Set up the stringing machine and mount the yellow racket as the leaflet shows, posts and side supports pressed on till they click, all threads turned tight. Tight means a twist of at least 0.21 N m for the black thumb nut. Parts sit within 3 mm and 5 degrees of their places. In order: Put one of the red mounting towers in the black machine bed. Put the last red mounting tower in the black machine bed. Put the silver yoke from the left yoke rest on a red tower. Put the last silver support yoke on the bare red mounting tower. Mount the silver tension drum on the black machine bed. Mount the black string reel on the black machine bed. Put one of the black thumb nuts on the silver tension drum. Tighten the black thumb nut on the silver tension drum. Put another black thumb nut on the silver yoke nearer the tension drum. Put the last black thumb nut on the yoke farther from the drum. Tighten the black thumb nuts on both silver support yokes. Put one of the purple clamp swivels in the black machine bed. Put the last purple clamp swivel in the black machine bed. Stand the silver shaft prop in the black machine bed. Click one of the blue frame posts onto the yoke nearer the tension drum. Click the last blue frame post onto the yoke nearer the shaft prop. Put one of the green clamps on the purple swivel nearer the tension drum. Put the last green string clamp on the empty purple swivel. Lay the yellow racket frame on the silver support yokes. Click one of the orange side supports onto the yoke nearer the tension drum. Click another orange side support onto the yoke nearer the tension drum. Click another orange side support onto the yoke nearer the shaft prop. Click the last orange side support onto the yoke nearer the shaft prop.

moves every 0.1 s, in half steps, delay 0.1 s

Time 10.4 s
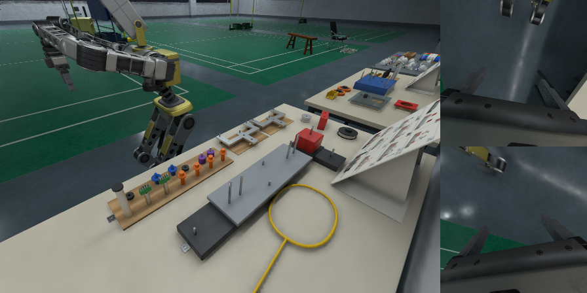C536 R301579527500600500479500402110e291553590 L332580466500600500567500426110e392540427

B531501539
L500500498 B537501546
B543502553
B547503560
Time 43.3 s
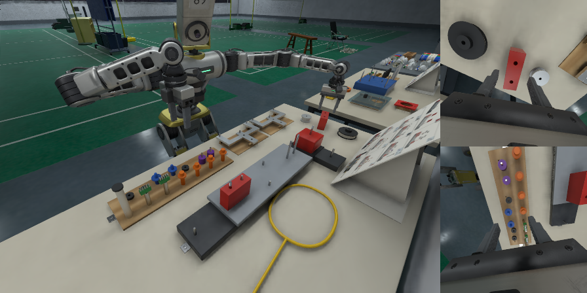C536 R468583393500600500572500431060e400553386 L644619493499600500413500548061e588563537

hold
L500500500
L500506500
L498530500
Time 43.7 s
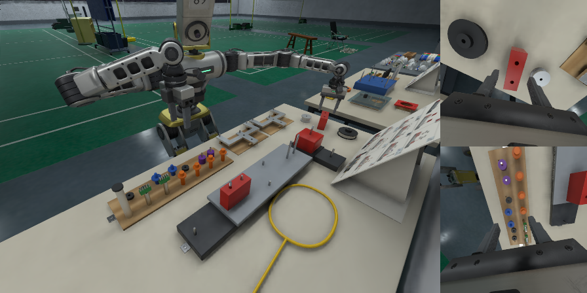C536 R468583392500600500572500431060e400553386 L644619492500600500412500548061e588563537

L498554502
L500556502500500498500
L500544500
L500524500
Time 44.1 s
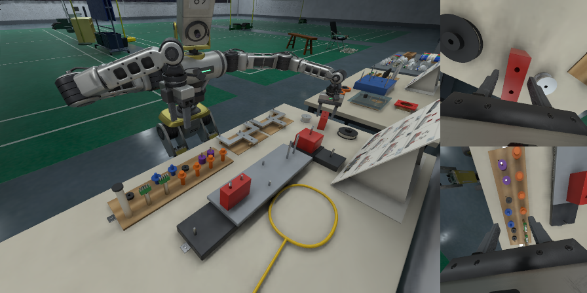C536 R468583393500600500572500431060e400553386 L644630493501600500412501548061e588567537

L500508500
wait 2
L500500500500500500460
L500500500500500500460
L500500500500500500460
hold
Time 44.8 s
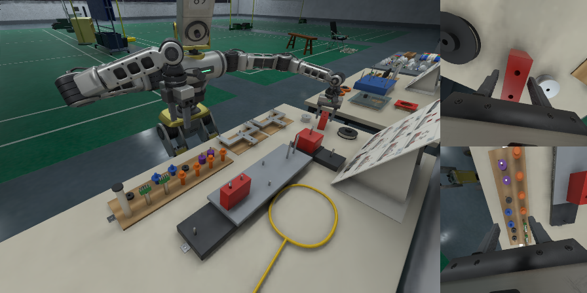C536 R468583392500600500572500431060e400553386 L644632493501600500412501548061e588567537

L500500500500500500460
L500500500500500500490
L500498500500500500490
L500496500500500500490
L500482500
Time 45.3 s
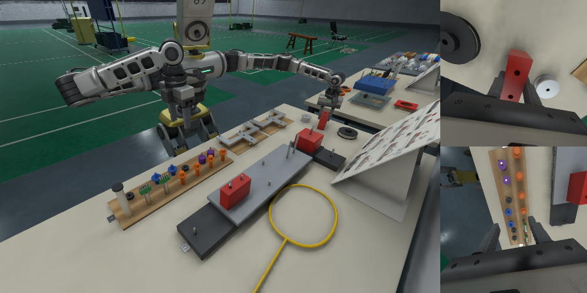C536 R468583392500600500572500431060e400553386 L644632493500600500412500548036e588567537

L500456500500502500500
L496428494500504500500
L489406487500506500500e498462502
L477406473500508500500e498460500
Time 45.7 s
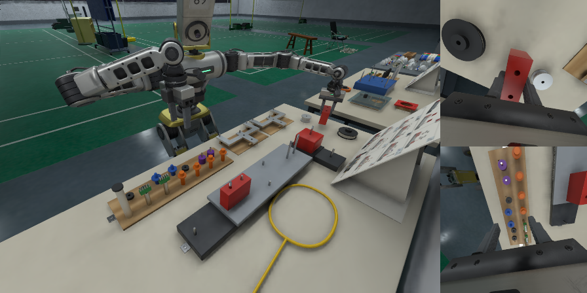C536 R468583393500600500572500431060e400553386 L644620492501600500414501550036e588564538

L459420452500508500500
L444442435500508500500
L436462423500508500500
L434474419500508500500
